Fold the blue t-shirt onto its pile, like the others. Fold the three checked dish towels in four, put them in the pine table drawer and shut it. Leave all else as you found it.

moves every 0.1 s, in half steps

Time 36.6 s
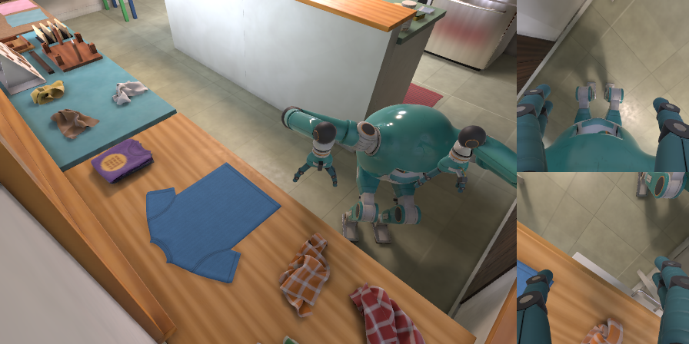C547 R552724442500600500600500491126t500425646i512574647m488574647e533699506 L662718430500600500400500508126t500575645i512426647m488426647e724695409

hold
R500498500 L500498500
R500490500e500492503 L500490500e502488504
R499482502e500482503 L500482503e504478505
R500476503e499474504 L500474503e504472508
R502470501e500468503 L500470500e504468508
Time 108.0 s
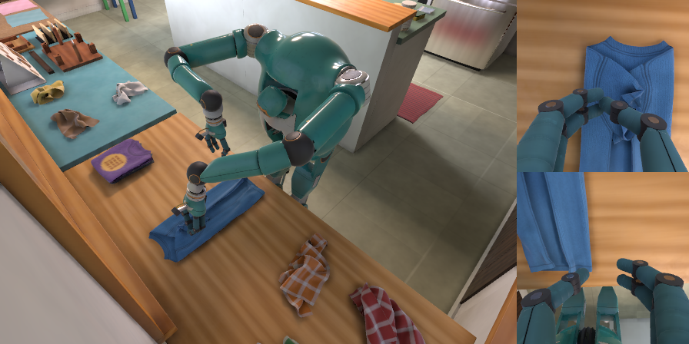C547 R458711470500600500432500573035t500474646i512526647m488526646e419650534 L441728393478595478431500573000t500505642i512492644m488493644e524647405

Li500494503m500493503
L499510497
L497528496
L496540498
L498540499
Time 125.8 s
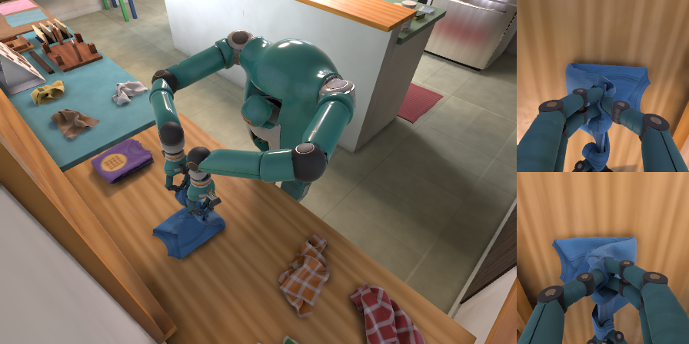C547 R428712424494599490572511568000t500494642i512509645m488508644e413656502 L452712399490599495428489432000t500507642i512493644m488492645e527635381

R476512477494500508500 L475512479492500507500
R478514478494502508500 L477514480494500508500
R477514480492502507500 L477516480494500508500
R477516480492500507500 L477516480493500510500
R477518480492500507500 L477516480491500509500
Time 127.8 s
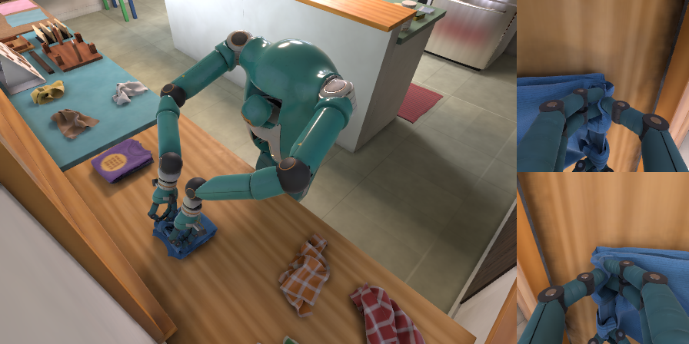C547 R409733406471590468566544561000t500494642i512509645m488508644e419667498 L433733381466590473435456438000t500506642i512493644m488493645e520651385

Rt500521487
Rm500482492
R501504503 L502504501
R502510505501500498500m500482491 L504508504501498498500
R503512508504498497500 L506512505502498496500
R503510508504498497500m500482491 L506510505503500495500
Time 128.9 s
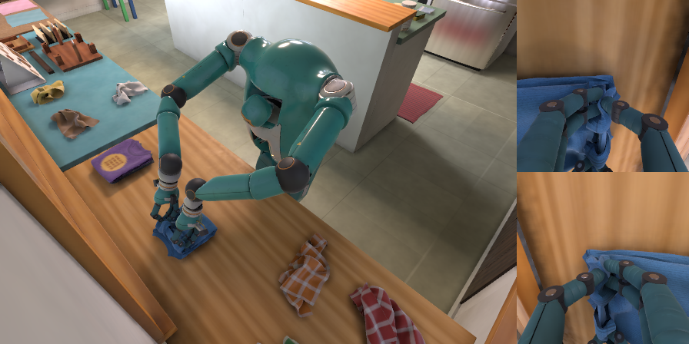C547 R411735408474592471567539563000t500493643i512509645m488508645e419668498 L435735383470592475434461436000t500507642i512492645m488492645e519651385

R501498503t500490502i500507501m500508501 Lt500511503i500492502m500492501
R502498501503500499500t500486502i500511501m500511501 L502500501503500499500t500514503i500489502m500489501
R502500501504500497500 L503500504504500497500t500511502m500491501
Rt500493501i500507501m500507501 Li500493500m500493500
R502500501501500498500i500503500m500503500 L499500502501500498500m500496500
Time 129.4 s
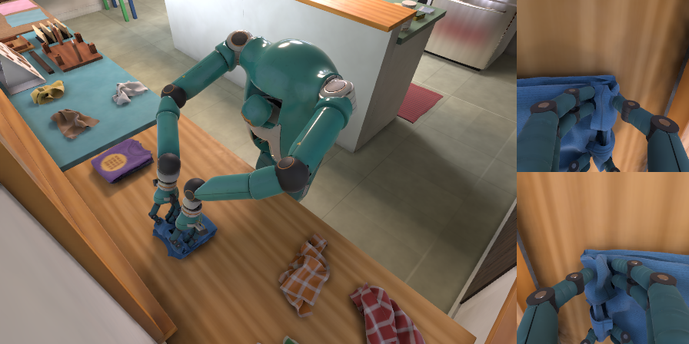C547 R411735408476593473568536564024t500479645i512520647m488520646e420667497 L435735383472593477433464435023t500521646i512481647m488481646e519651385

R502500501501500498500t500497500i500504500m500504500 L500500500501500498500t500503500i500496500m500496500
R500502500501500498500 L500502500501500498500
R500502500501500498500t500496500i500504500m500504500 L502502501503500499500t500504500i500496500m500496500
R502504501503500499500 L502504501504500497500
R501504503503500499500t500496500i500504500m500504500 Lt500504500i500495500m500495500
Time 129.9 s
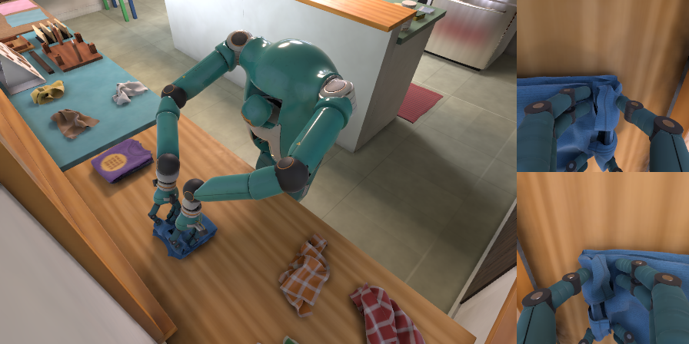C547 R411736409478594474569534564034t500474646i512525647m488525646e420667497 L435735383473594479432466435033t500526646i512476647m488475646e518651386

R500502500502500496500t500497500 L500502500501500498500
R498502499501500498500t500499500i500501500m500501500 L500502500t500501500i500499500m500499500
R497502496t500501500 L496504498m500501500
R496504496499500502500t500504499i500497499m500497499 L494504495499500502500t500496499i500503500m500502500
R490504493496500503500t500514496i500489497m500490498 L491502491t500486496i500510498m500510498
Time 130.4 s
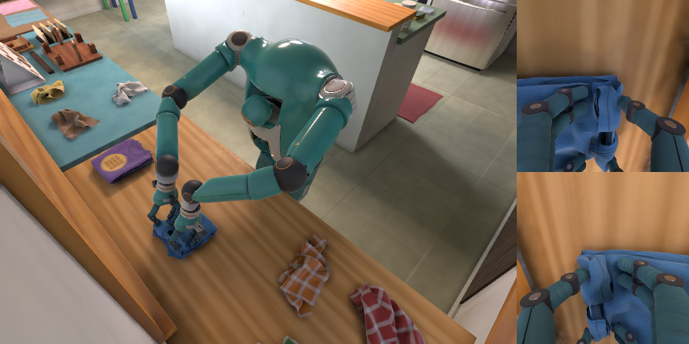C547 R411736408478594475569533565036t500473645i512526647m488526646e421668496 L435736383474594479432467435037t500527646i512474647m488473646e518652386

R487504489t500524491i500481494m500482495 L488502488496500503500t500476491i500518495m500517495
R487504487499500502500t500527487i500477492m500478492 L487504487t500472488i500522492m500522492
R486502484499500502500t500519491i500483494m500482494 L485504486499500502500t500481491i500517494m500517494
R483502485498500504500t500508498i500491498m500490498 L483502485498500504500t500492498i500509498m500510498
R483502485496500503500t500503501i500496500m500495500 L483502485t500495499i500508498m500507499
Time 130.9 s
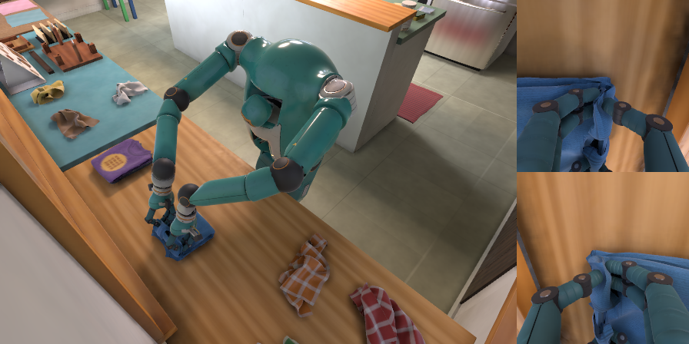C547 R407737405476593473568536564002t500492639i512510643m488511643e423668493 L431737379472593478433464435001t500506639i512488643m488488643e516653388

R486504484t500501501i500497500m500497500 L485504486497500501500t500501502i500502500m500502500
R485502486498500504500t500501501i500498500m500498500 L487502487496500503500t500509504i500496502m500496502
R487502487498500504500t500497502i500501501m500501501 L487502487t500512505i500493503m500493503
R488502488496500503500t500493503i500505502m500504502 L488502488498500504500t500510504
R487502489496500503500t500492503i500506502m500505502 L487502489498500504500t500505502i500497501m500496502
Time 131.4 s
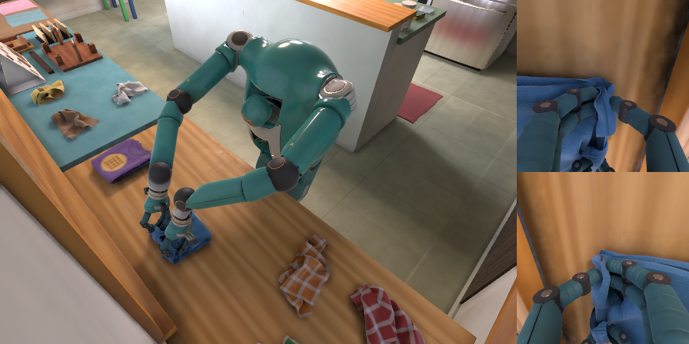C547 R403738401474592471567539563008t500488643i512512645m488513645e426668490 L427738376470592476434461436017t500518645i512483647m488483646e513655390

R487502489496500503500t500494503 L487502489496500503500t500500501i500500501m500500501
R488502488496500503500i500502501 L487502489496500503500t500499500i500501500m500501500
R488502488498500504500t500501500i500499500m500498500 L488500488496500503500t500497499i500503499m500504499
R487502489498500504500t500508497i500495499m500494498 L487500489496500503500t500490496i500508497m500509497
R489502490496500503500t500513495i500491497m500490497 L487500489498500504500t500485494i500511496m500512496
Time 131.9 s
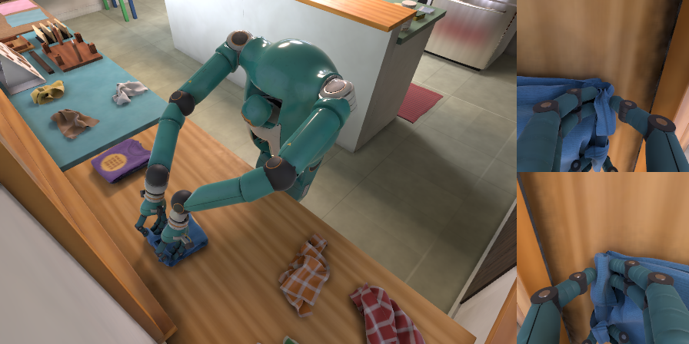C547 R400738398472591469566542562013t500485645i512515646m488514646e429668487 L424738372467591473434458437012t500515645i512486646m488485646e511656391

R489502490496500503500t500513494i500490496m500489496 L487502489498500504500t500487495i500510497m500511496
R487500489496500503500t500510496i500491497m500491497 L487500489496500503500t500490496i500509497m500509497
R488500488498502504500t500507497i500494498m500493498 L487500489496500503500t500493498i500506498m500506498
R491500491498500504500t500505498i500496499m500495498 L491500491498500504500t500496499i500504499m500504499
Rt500504499i500497500m500496499 Lt500498500i500502500m500502500
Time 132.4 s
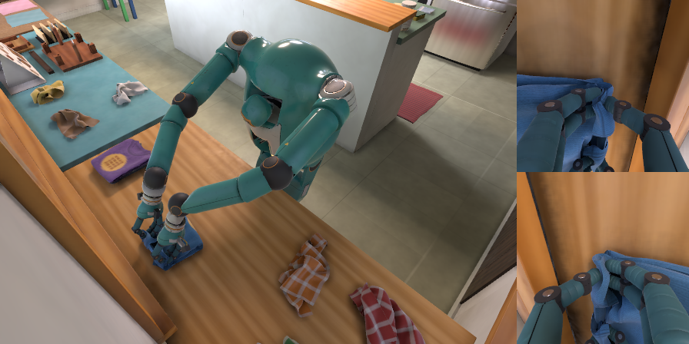C547 R397738395470589467565545561003t500490643i512510645m488510645e432668485 L421738370465589471436455438002t500509643i512490645m488490645e510658393

Rt500502500i500498500m500498500 Lt500500501i500501500m500501500
Rt500501500i500499500m500499500 Lt500500501i500501500
Rt500501500m500499500 Lt500501500m500501500
Rt500500501i500500501 Li500501500
R500494500m500499500 L500492500t500501500m500500501
R502478501500502500500t500498500i500502500m500501500 L502476501t500502500i500498500m500498500
R504464502t500495500i500504500m500505500 L504464502t500505501i500495500m500495500
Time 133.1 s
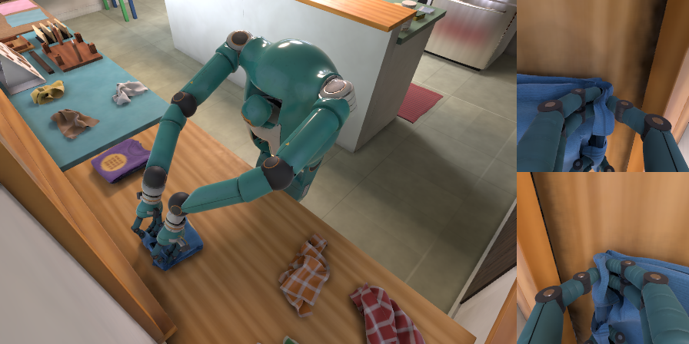C547 R397736395469589467565545561007t500488645i512512646m488511646e430667486 L421736370465589471436455438006t500512644i512489646m488489646e510656392

R507460504t500495500i500505500m500506500 L507462504t500505501i500494501m500495500
R510466507t500495501i500505501m500506501 L511468505t500505501i500494501m500495501
R510468507 L510470507
R509470509502500496500t500496500i500504500m500504500 L511472510501500498500t500504500i500496500m500496500
R514474512506500492500t500497500m500503500 L513474513505500494500
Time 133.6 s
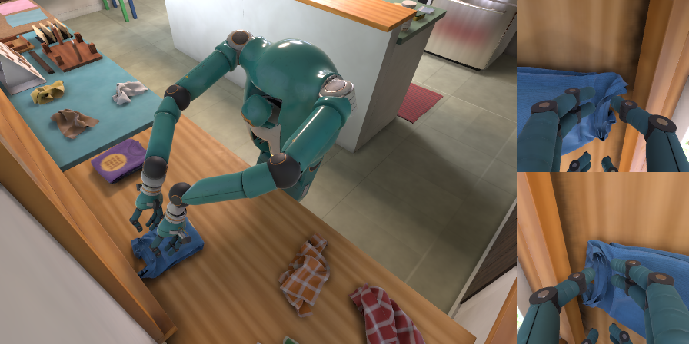C547 R399727397470589467566545561020t500481646i512518647m488518647e425663489 L423727371465589471436455438019t500519646i512482647m488482647e514650389

R517476515509500491500t500496500i500504500m500504500 L517476515510500489500t500505500i500496500m500495500
R522476520510500489500t500497500 L522478520511500487500t500503500
R525478526510500489500t500496500i500504500m500504500 L526478524510500489500t500504500i500496500m500496500
R528478529510500489500 L529478528510500489500m500497500
R533480532512498490500t500496500i500505500m500504500 L533480532510500489500t500504500i500496500m500496500
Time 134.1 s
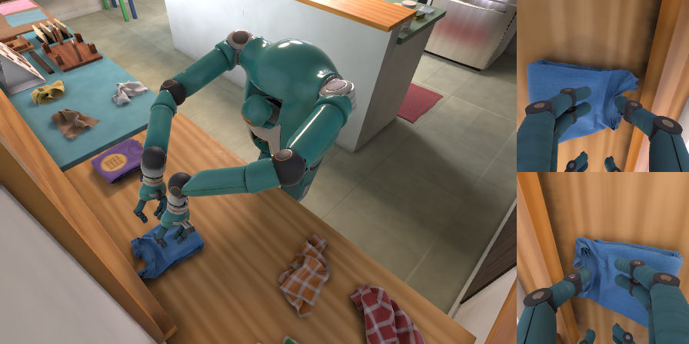C547 R405721402477594474569534564029t500476646i512522647m488523647e421659492 L429721377473594479432465435029t500524645i512477647m488477647e516645387

R538482537512498490500 L539482535510500489500e516474490
R543484539511500487500t500496500i500504500m500504500 L543486539511500487500t500504500i500496500m500496500
R545484545511500487500i500503500 L546486543511500487500
R548488548511500487500t500496500i500504500m500505500 L550490547511500487500t500504500i500496500m500496500
R552490548510500489500 L552490548510500489500
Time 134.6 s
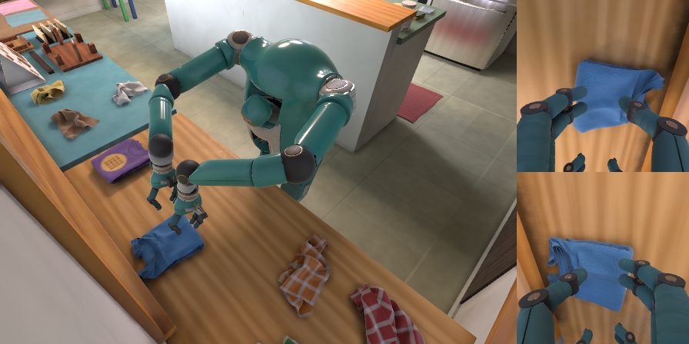C547 R418716414488598484572520567041t500471646i512528647m488528647e416657498 L442716389484598488429480432040t500529646i512472647m488472647e522639383

R542492541509500491500 L543492539509500491500
R522496522t500499500m500501500 L523496520
hold
hold
hold
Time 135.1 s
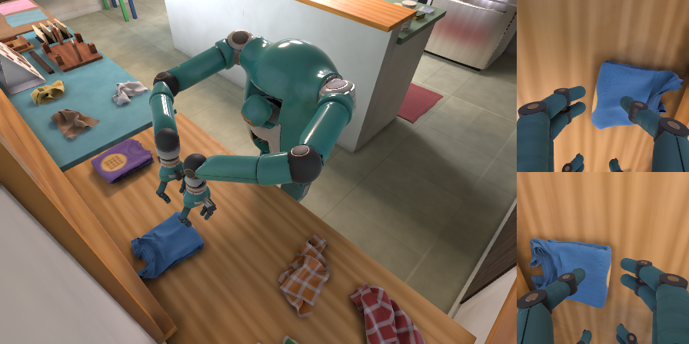C547 R424715420492599488573514567045t500469646i512530647m488531647e415657500 L448715394487599492428485432044t500531646i512470647m488470647e525638382

R493516488504502497500 L488516488504504497500
R487532476507506495500 L478532473505508494500
R485540472508508493500 L475540470506508492500
R484536474506508492500t500499500 L477534471505508494500t500501500i500499500m500499500
R486532479506508492500 L479532474505508494500
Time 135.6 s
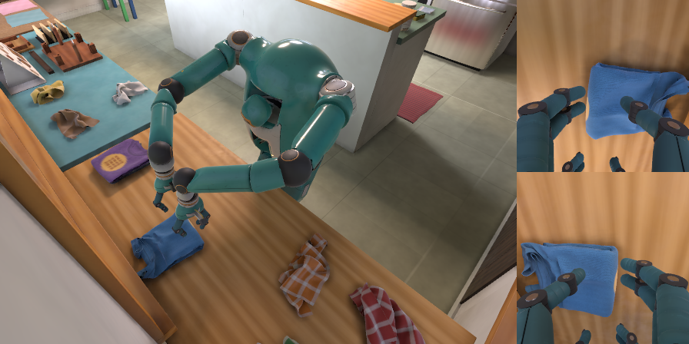C547 R420723415497600493576507564045t500469646i512530647m488531647e421660493 L443723388492600497424492436044t500531646i512470647m488470647e519644385

R489528481505508494500 L482530478505508494500
R490526484505508494500 L487526482505508494500
R491526487505506494500 L489526486505508494500
R494524490 L492522489
R496520494 L493520492
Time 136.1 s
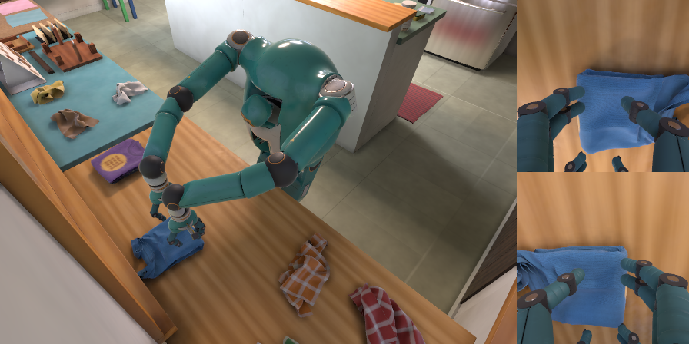C547 R418730411503600498580499560046t500468646i512530647m488531647e429662485 L440730384498600503420500441046t500532646i512469647m488469647e512651390

R496518496 L495518493500500500500
R496518496500502500500 L496518494
R497516496 L497516496
R499514497 L497514496
hold
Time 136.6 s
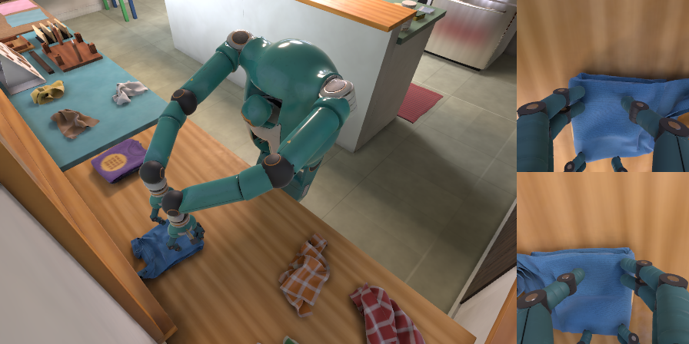C547 R417734410503600498581499559046t500468646i512530647m488531647e432664483 L439734383498600503420500441046t500532646i512469647m488469647e510654392

hold
hold
hold
R500506500 L502506501
R500512500 L502512501
R501514498 L502516501
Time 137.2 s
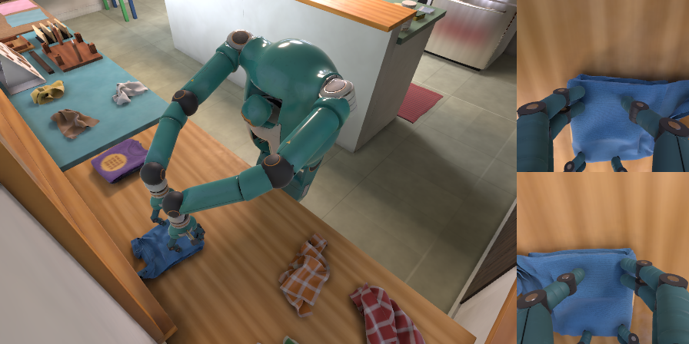C547 R417736410503600498581499559046t500468646i512530647m488531647e433664482 L439736383498600503420500441046t500532646i512469647m488469647e510655392

R501512498 L500514500499500502500
R501512498 L502512501
R501512498 L502510501
R501508498 L502508501
R500504500i500499500 L502506501i500501500m500501500
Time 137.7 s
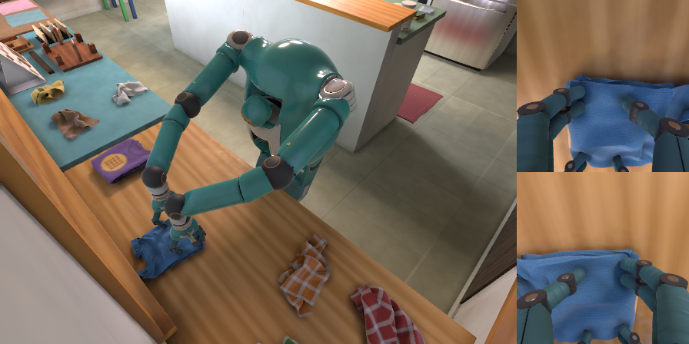C547 R418739410503600498581499559045t500468646i512530647m488531647e435665481 L439739383497600503420500441046t500532646i512469647m488469647e510657392

R500502500t500507499i500495499m500495499 L502504501t500493499i500506499m500506499
R500502500t500514496i500489497m500489497 L502502501t500485496i500512497m500512497
R502502501t500524492i500481495m500481495 L504502502t500475492i500519495m500519495
Rt500527489i500478493m500478493 L504502502t500473489i500522493m500522493
R504500502499500502500t500518493i500484495m500484495 L504502502t500483494i500515496m500515496
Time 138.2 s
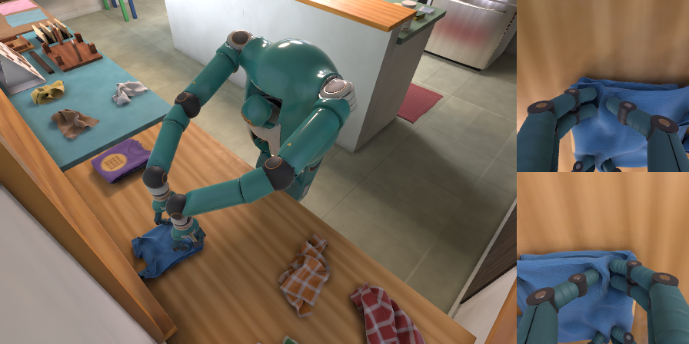C547 R418739410503600498580499559005t500491639i512513642m488513642e435666481 L440740383497600503420500441004t500509638i512488642m488488642e511657392

R504500502t500508498i500492498m500492498 L503500504t500494499i500507499m500507499
R504500504t500498503i500500502m500500502 L504500504t500501502i500501501m500501501
R504500504t500490506i500506504m500506504 L505500503t500509505i500494503m500495503
R504502504t500484507i500511504m500511504 L505500503t500514506i500490504m500490504
R505502503t500488506i500508504m500508504 L504502504t500511505i500492503m500492503
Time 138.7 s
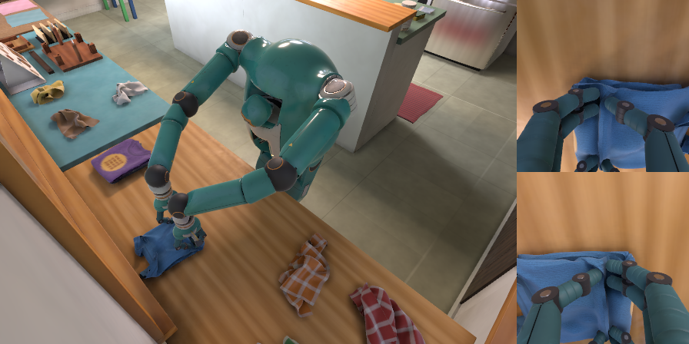C547 R419739411502600498581500559010t500487643i512514645m488514644e433666484 L441739384497600503420499441011t500514643i512486645m488486645e512657391

R505500503i500505502 L504502504i500495502
R504500504t500500501i500500501m500499501 L504502504
R504500504t500510497i500493498m500493498 L505502503t500492498i500505499m500505499
R504502504t500519492i500485495m500486495 L505502503t500482493i500513496m500513496
R504500504t500527486i500478491m500479491 L505500503t500474487i500520492m500520492
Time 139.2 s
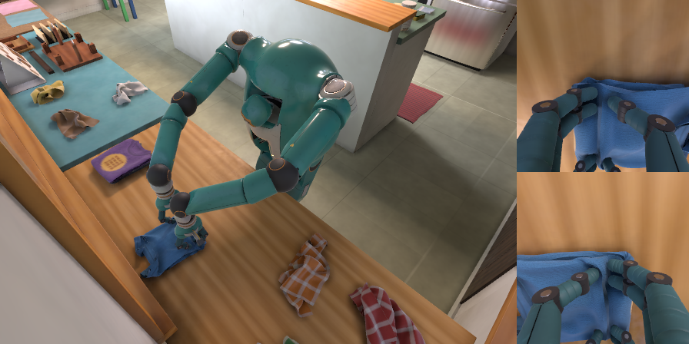C547 R420740412502600498580500559004t500490643i512511645m488512645e431667485 L442740385497600503420499441007t500512643i512487645m488488645e513656390

R504500504t500521488i500482492m500482492 L505500503t500477487i500519492m500519492
R505500503t500515492i500486494m500487494 L503500504t500481489i500517493m500516493
R504500502t500515492m500487494 L503500504t500482490m500515494
R503500504t500517490i500485493m500485493 Lt500481489m500515493
L502500501i500516492m500515493
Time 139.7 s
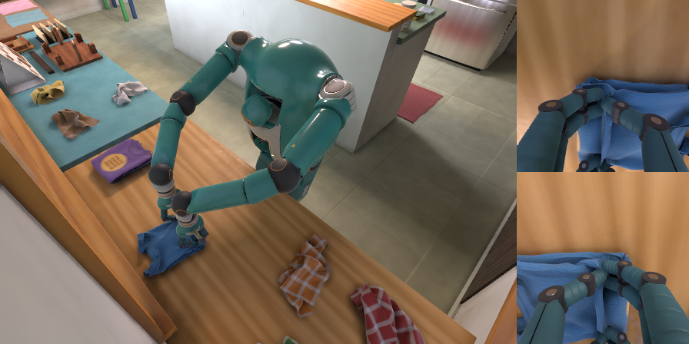C547 R422740413502600498580500559000t500496640i512506644m488507643e430667486 L443740386497600503420499441000t500506641i512492644m488494643e514656389

Rt500517490i500484493 L502502501t500480489i500517492
Ri500485493m500485493
Rt500516491 Lt500480488m500516492
Rt500518490i500484492m500484493
Rt500519489m500484492 L502500501t500479488i500518491
R502500501m500483492
Ri500483491 L500500500
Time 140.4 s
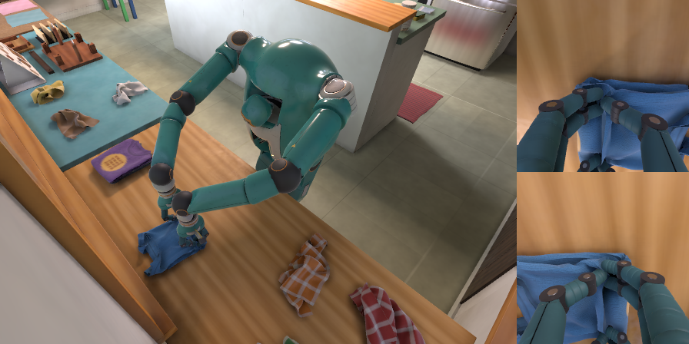C547 R422740413502600498581500559000t500496641i512506644m488506644e429667487 L443740386497600503420499441000t500506642i512492644m488494644e515656389

R500500500 Lm500517491
Rt500519488 Lt500479487i500519491
hold
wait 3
R501494503498498499500 L502494501
R503486504 L504486504500498500500
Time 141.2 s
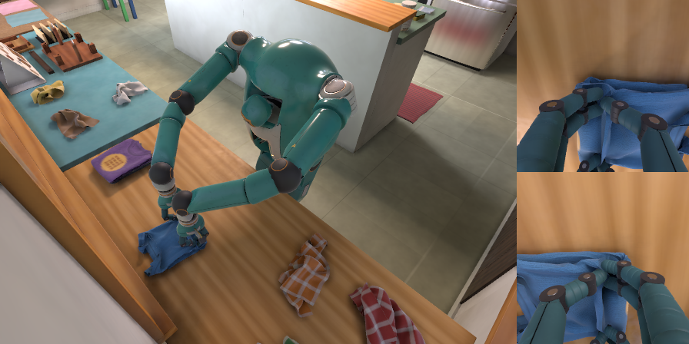C547 R422739413502600497580500560000t500496641i512506644m488506644e429667487 L444739386497600503420499440000t500506642i512492645m488494644e515656389

R502480505500498500500 L504480504
R503478504 L504478504500498500500
R501476503501498498500 L504476504500498500500
R501474503501496498500 L504474504500498500500
R503472504 L503472504500498500500
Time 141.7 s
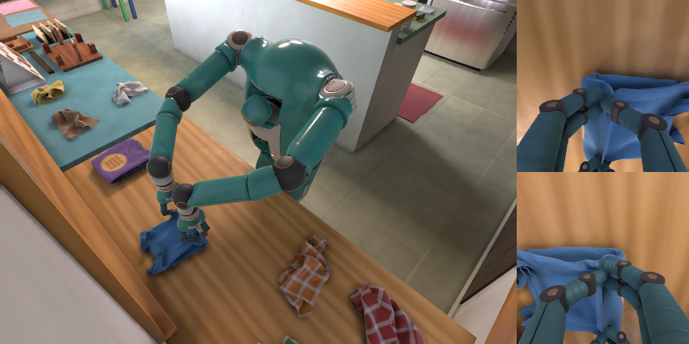C547 R422732414503600497578499562000t500496641i512506644m488506644e426664489 L445732388497600502421499439000t500506642i512492645m488494644e517651387

R503470504500498500500 L503470504500496500500
R500466504499498502500 L504466504
R501462503497498501500 L505462503499498502500
R501458503497498501500 L503456504496498503500
R501454503498496504500i500482491 L503452504496496503500
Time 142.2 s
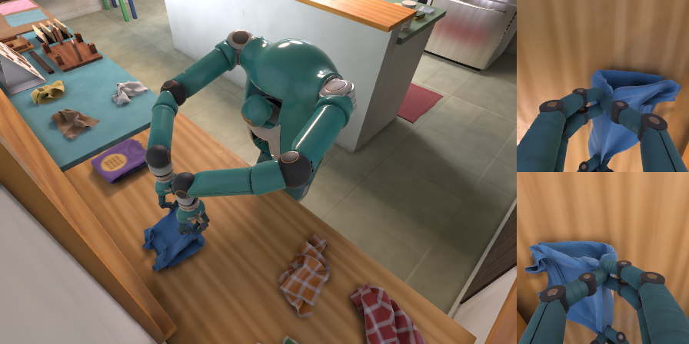C547 R423722415501600496577502563000t500496641i512506644m488506644e422660491 L446722389495600500423497437000t500506642i512492645m488494644e520645385

R501448503498496504500 L504450504
R501446503m500483491 L505448503499498502500
R501446503499498502500 L504446502499496502500
R501446503496496503500 L504444502498496504500
R501444503496496503500 L503444504496498503500
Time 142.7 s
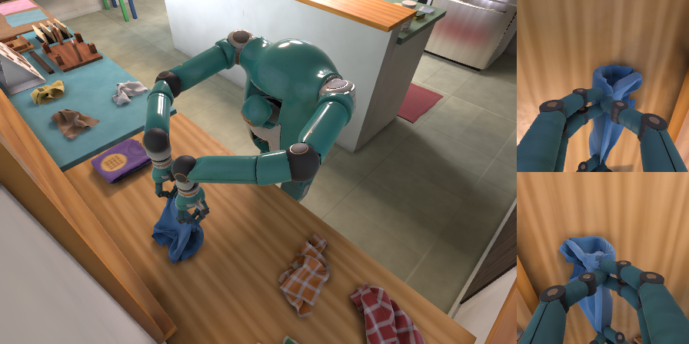C547 R423709415499600494575505565000t500496641i512505644m488506644e419652493 L447709389493600499425494435000t500506642i512492645m488494644e523637383

R501446503498498504500e493480505 L503446504497498501500e509462500
R503448504498498504500 L504450504499498502500
R503452504496498503500 L505450503498498504500
R501448503496498504500 L504448502496498504500
R503450504 L503450504496498504500
